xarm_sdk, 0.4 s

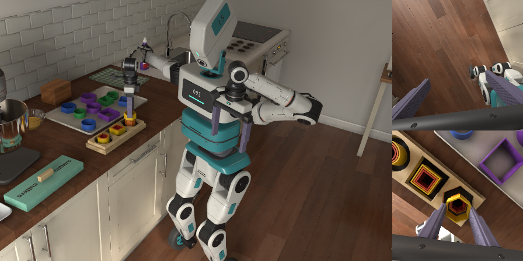R 263 -351 91, 0 0 -100, -64 -77 0, 53. L 320 360 311, 0 0 -100, 0 -100 0, 128. Base. Camera 1234 1130 1017, -61 -62 -50, -74 66 8
right.set_servo_cartesian([262.5, -351.4, 91.0, -179.9, -0.2, -39.9])
right.set_gripper_position(350)
left.set_servo_cartesian([320.1, 360.5, 310.6, -180.0, 0.0, 0.0])
left.set_gripper_position(850)
base.move(0.0, 0.0, 0.0)

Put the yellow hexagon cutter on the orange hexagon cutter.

right.set_servo_cartesian([262.5, -351.4, 84.6, -179.8, -0.1, -39.9])
right.set_gripper_position(285)
